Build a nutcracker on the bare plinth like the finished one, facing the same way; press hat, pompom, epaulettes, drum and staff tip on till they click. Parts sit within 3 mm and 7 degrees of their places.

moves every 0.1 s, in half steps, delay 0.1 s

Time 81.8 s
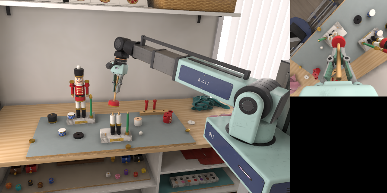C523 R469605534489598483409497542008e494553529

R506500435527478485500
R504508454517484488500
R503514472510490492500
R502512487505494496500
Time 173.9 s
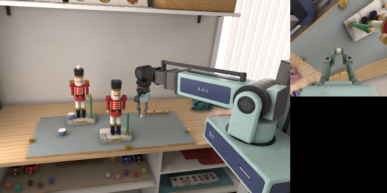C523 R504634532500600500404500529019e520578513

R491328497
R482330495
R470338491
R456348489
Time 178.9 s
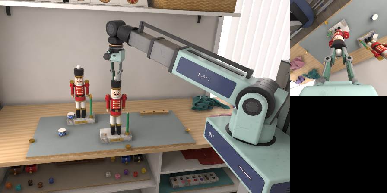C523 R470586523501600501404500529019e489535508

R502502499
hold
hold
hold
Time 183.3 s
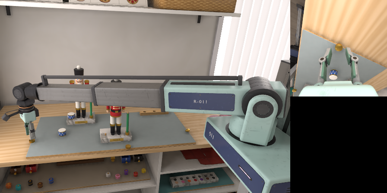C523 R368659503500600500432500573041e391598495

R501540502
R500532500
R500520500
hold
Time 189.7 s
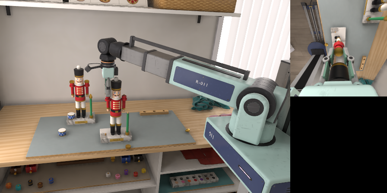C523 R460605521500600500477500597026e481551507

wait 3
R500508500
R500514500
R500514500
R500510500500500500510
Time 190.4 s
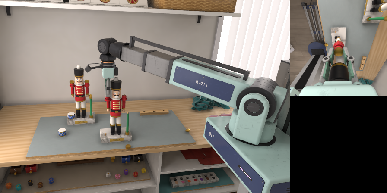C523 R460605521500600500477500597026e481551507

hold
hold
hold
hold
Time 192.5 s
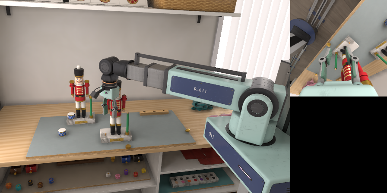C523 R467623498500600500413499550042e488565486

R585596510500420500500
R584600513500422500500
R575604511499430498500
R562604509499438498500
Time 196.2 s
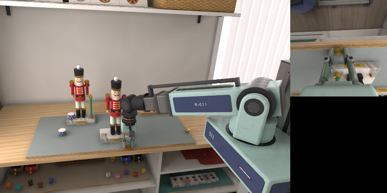C523 R488665501500600500403500477025e508601488

R501450502500488500500
R501426504500476500500
R503402510500458500500
R506384513500442500500
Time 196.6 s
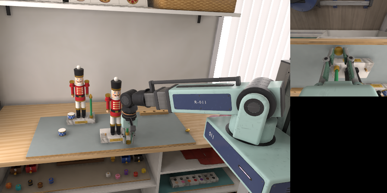C523 R489657501500600500405500470025e509596488

R511376520500428500500
R512374525500420500500
R515378533500414500500
R516380537499410498500
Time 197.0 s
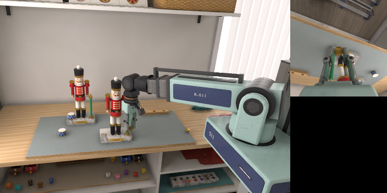C523 R490638504499600500422500437025e510580490

R516384543499408498500
R513386546502408499500
R504386551500408500500
R491388556500410500500
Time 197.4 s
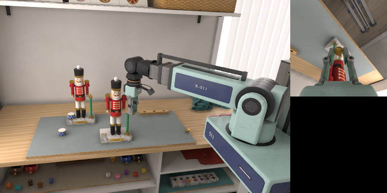C523 R492620511500600500461500408025e512565495

R471394558500416500500
R456404559502426499500
R446420553502440499500
R443438546500454500500
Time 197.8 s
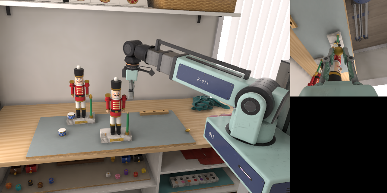C523 R488604520500600500504500400025e509552503

R450458535500468500500
R461474523500480500500
R477484514
R489492506
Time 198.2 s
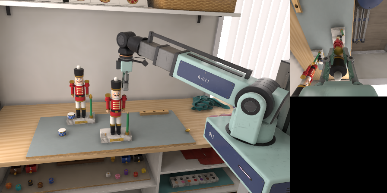C523 R481597525500600500521500402025e500545509

R496496501500498500500
hold
hold
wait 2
R501512502
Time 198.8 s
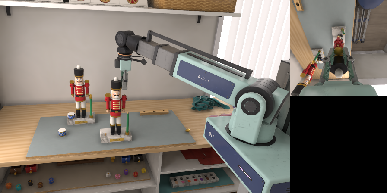C523 R480596525500600500522500403025e499544510

R501522502
R501536502
R499542503501500502500
R500540500
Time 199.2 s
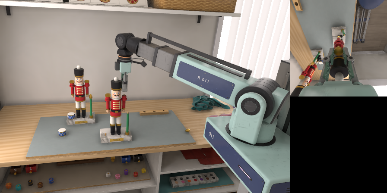C523 R480600526500600500522500403025e499546510

R500532500
R500524500
R500520500
R500520500
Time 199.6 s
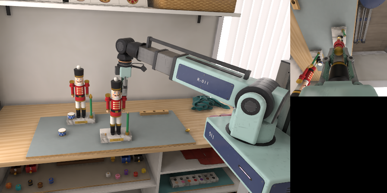C523 R480605526499600500522501403025e500550510

R500518500
R498522501
R498524501
R498524501
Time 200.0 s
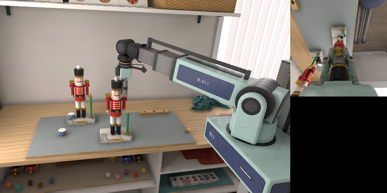C523 R480606526499600501522501403026e500552510

hold
R496512501
R496504501
R496498499
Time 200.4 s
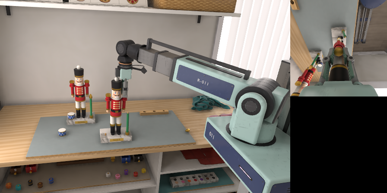C523 R480607526499600501522501403025e500553510

R498492501
R500488500
R500486500
hold
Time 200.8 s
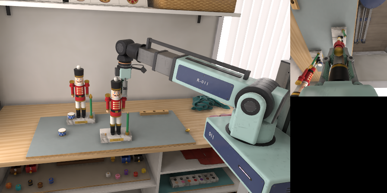C523 R480606526499600500522501403025e500552510

hold
R500498500
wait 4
R500508500
R500514500
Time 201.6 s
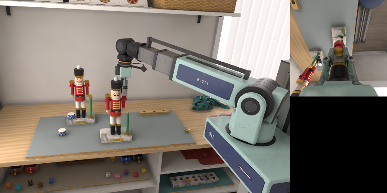C523 R480605526499600500522501403025e500551510

R500514500
R500508500500500500510
hold
hold
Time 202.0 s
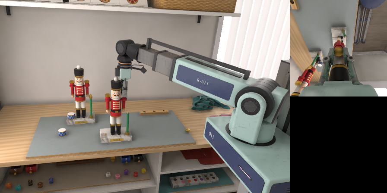C523 R480606526499600500522500403025e500552510

hold
hold
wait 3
R500490500
R500478500
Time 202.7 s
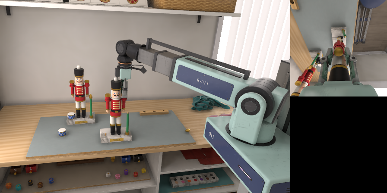C523 R480606526499600500522501403035e500552510

R499464503
R499456511498500501517
R500462532
R500472557
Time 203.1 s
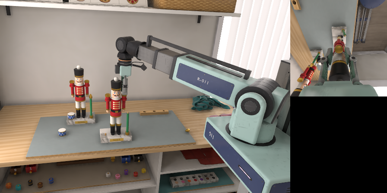C523 R480602526499600500522500403036e499549510

R495486582500500500500
R487502597
R466520595
R441536584
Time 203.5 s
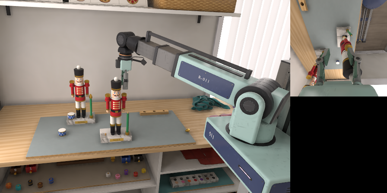C523 R479599537499600500522500403052e498546520

R407552564
R380566544
R365572523503506501500
R358572504506514504500
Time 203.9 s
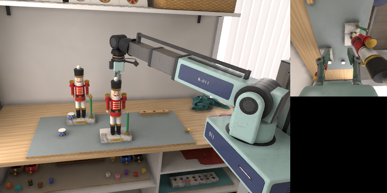C523 R467606548499600499522500403052e486551531

R359566487508526510500
R362560471509538516500
R367552459511548522500
R374546450512554523500
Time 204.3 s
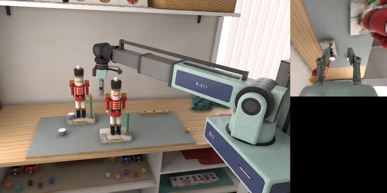C523 R445616547496600503511504401052e467560530

R378540443511556528500
R382534435509558529500
R387536430508558531500
R390542428506558532500
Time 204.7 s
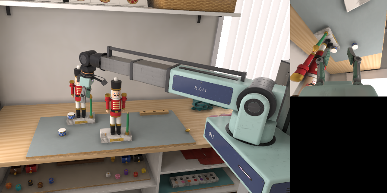C523 R425623539485598512481509402052e455567519

R395556429504556532500
R403572435502552533500
R418590443501546529500
R437600455500536525500
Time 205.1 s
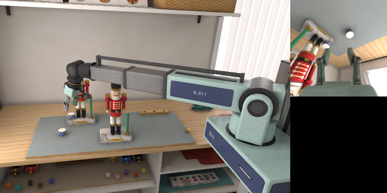C523 R409631528474594522451506413052e446576505

R457600470499524517500
R475592481
R487572492499506504500
R494550496
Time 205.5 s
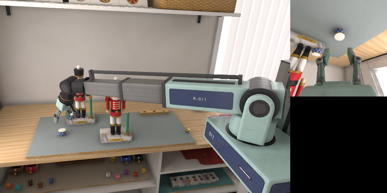C523 R400647522468591526437500422052e442591497

R499530498
hold
hold
hold
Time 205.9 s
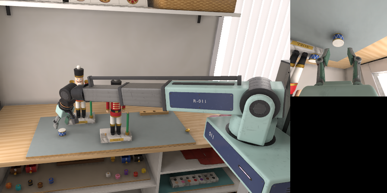C523 R400653522467591527436500423053e441597497

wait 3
R500510500
R500520500
R500538500
R503550501
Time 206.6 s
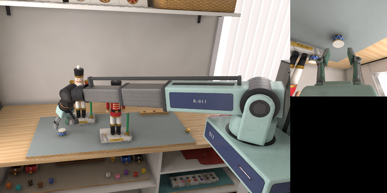C523 R400654522467591527436500423052e441598497

R503550501
R501540502
R500524500
hold
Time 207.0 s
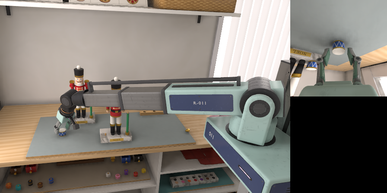C523 R400661522467591527436500423053e441604497

hold
R500502500
R500502500500502500460
R500500500500502500460
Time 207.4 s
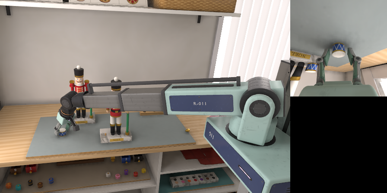C523 R400663522467591527436500423053e441606497

R500500500502500499460
R500500500502500499463
hold
R500500500500500500500
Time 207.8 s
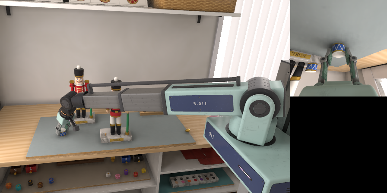C523 R400663522468591527436500423036e441606497

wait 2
R500490500
R502478499500504500500
R512460498500514500500
R526450496500528500500
R553448493500546500500
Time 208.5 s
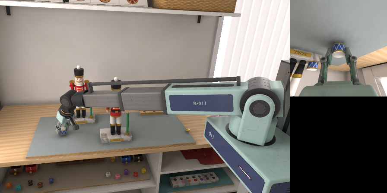C523 R400660522468591528434500424036e441603496

R575454492500562500500
R592466491500576500500
R600478491500586500500
R602486490502592499500
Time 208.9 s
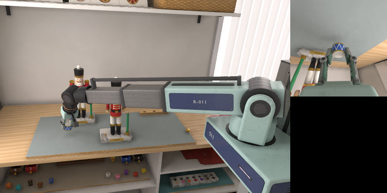C523 R410653521477591535416500446036e446597491

R601488488502596499500
R601488488502598499500
R601488486502598499500
R601488488500598500500
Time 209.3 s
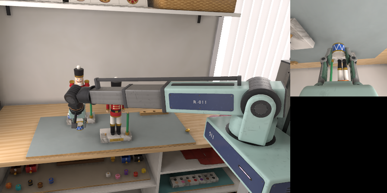C523 R426651519497591542400500494036e451595486

R603490485500596500500
R601490486500588500500
R598490485502580499500
R589490488502564499500
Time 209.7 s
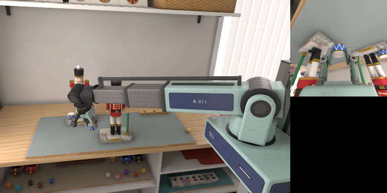C523 R442649517518591538410500544036e455593486

R578490489499550498500
R561492493499534498500
R542494495499522498500
R524498496500512500500
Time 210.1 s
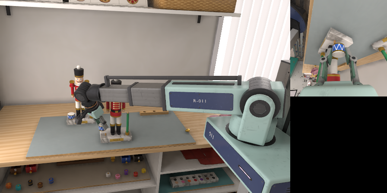C523 R455648515529590531427500569036e461592488

hold
R504500499
hold
hold
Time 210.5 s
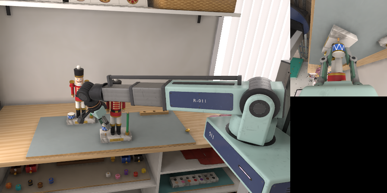C523 R458648515531590529431500573036e463592488

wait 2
R500510500
R500520500
R501530502499502503500
R501532502
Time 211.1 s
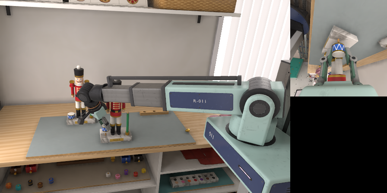C523 R458649515531590530431500573036e463593488

R501530502
R500524500
R500520500
R500518500
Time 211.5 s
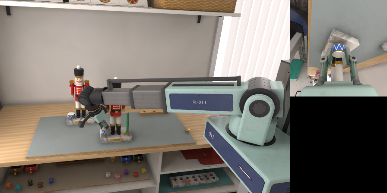C523 R458654515530591529432500573036e463597489

R500518500
R500518500
R503518501
R503520501
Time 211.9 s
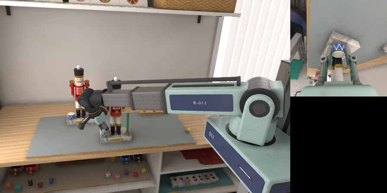C523 R458656515530591529432499573036e463599489

R503524503
R503526503
R503528503
hold
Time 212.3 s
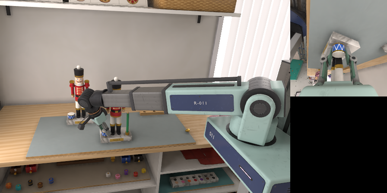C523 R458656515530591529432499573037e463599489

hold
hold
hold
hold
